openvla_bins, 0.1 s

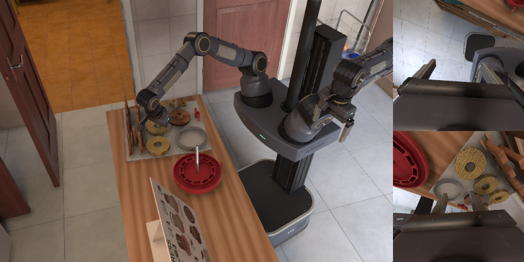R -142 -18 1553, 20 46 86, -84 -38 40, 53. L 449 -11 1201, 0 72 70, -52 -60 61, 110. Base. Camera 1233, 0 -72 -69

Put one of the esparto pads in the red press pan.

128 134 133 136 124 117 123 128 128 128 128 128 128 255 128 128 128
